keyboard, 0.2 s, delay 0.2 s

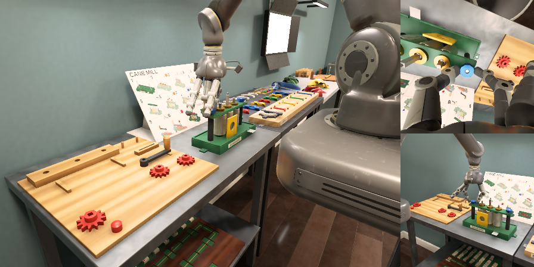R 39 226 821, -1 100 -1, -38 -1 -93, 29, tips 0 -28 176, 30 125 157, 0 25 178, -30 125 157. Base. Camera 384, 0 37 93, 100 0 0

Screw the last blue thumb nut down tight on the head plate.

> e23 x18 index 0 -6 5 middle 0 -1 -1 ring 0 -6 5
